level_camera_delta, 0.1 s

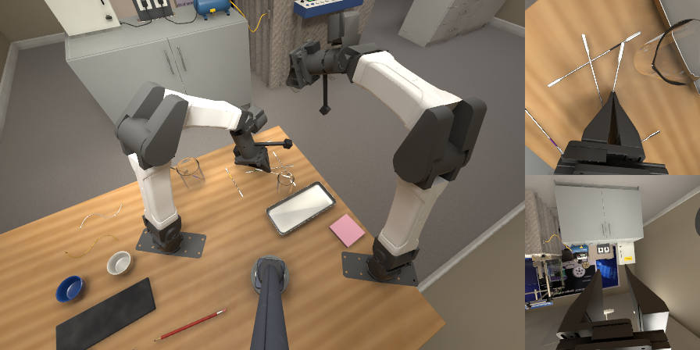R 98 385 622, -63 43 65, -69 8 -72, 40. L 22 608 430, 26 96 -7, -25 0 -97, 1. Camera 1453, 0 83 56, 100 0 0

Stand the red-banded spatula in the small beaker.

R500500500 L502479502501500499499
